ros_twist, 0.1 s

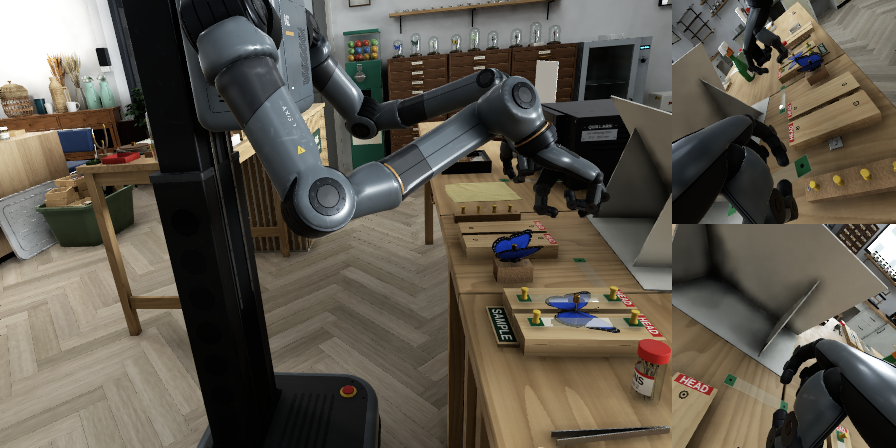R 596 -135 110, 0 -1 -100, 98 -18 0, 18, tips 17 23 109, 26 70 111, 6 44 75, -13 40 67. L 579 153 94, 1 0 -100, -34 94 0, 7, tips 17 -29 108, 25 -61 110, 6 -44 68, -13 -41 61. Base. Camera 323 -887 395, -16 92 -35, 99 13 -8

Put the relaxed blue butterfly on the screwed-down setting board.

right_twist: {linear: {x: 0.000, y: 0.000, z: 0.000}, angular: {x: 0.00, y: 0.00, z: 0.00}}
right_gripper: {position: 0.047}
right_thumb: {thumb_x: -0.011, thumb_y: -0.155, thumb_z: 0.040}
right_index: {index_x: 0.010, index_y: 0.147, index_z: 0.028}
right_middle: {middle_x: 0.000, middle_y: 0.000, middle_z: 0.000}
right_ring: {ring_x: 0.000, ring_y: 0.000, ring_z: 0.000}
left_twist: {linear: {x: 0.000, y: 0.000, z: 0.000}, angular: {x: 0.00, y: 0.00, z: 0.00}}
left_gripper: {position: 0.003}
left_thumb: {thumb_x: 0.000, thumb_y: 0.000, thumb_z: 0.000}
left_index: {index_x: 0.000, index_y: 0.000, index_z: 0.000}
left_middle: {middle_x: 0.000, middle_y: 0.000, middle_z: 0.000}
left_ring: {ring_x: 0.000, ring_y: 0.000, ring_z: 0.000}
cmd_vel: {linear: {x: 0.000, y: 0.000}, angular: {z: 0.00}}
